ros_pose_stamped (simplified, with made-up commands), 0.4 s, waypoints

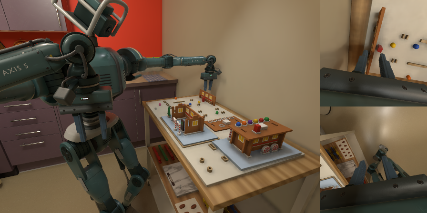R 310 -300 223, 0 0 -100, -76 -65 0, 40. L 422 644 111, 0 -1 -100, -71 -71 0, 29. Base. Camera 620 -542 446, -41 83 -38, 90 44 0
right_pose: {position: {x: 0.3101, y: -0.3003, z: 0.2225}, orientation: {x: 0.907, y: -0.421, z: 0.001, w: 0.001}}
right_gripper: {position: 0.0399}
left_pose: {position: {x: 0.4224, y: 0.6442, z: 0.1111}, orientation: {x: 0.924, y: -0.382, z: 0.004, w: 0.004}}
left_gripper: {position: 0.0285}
base: {forward: 0.0000, left: 0.0000, turn_left: 0.000}

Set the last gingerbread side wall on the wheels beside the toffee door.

right_pose: {position: {x: 0.3101, y: -0.3005, z: 0.2226}, orientation: {x: 0.907, y: -0.421, z: 0.001, w: 0.001}}
left_pose: {position: {x: 0.4236, y: 0.6450, z: 0.0662}, orientation: {x: 0.925, y: -0.381, z: 0.002, w: 0.000}}
base: {forward: 0.0001, left: 0.0000, turn_left: 0.000}
